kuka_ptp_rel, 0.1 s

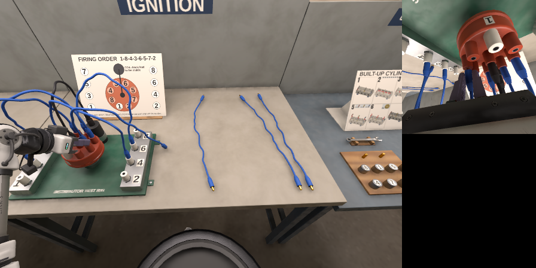R joints -101 65 65 100 -88 -80 29, 660 385 167, 63 -22 -75, 33 94 0, 15. Torso joints 662. Base. Head -2 47. Camera 249 -3 633, 68 -2 -73, -3 -100 0

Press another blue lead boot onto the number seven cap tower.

PTP_REL {A1 -0.03, A2 -0.28, A3 0.16, A4 -0.09, A5 0.22, A6 0.10, A7 0.21}
GRIP(0.5)
